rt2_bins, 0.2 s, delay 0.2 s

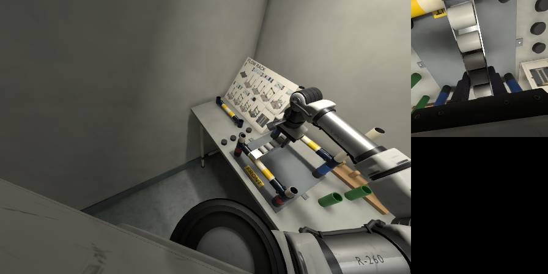R 692 -180 145, 7 -6 -100, 70 71 0, 35. Base. Camera 244 22 620, 61 19 -77, 29 -96 0

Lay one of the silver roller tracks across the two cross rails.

0 128 128 126 127 128 128 200 128 128 128
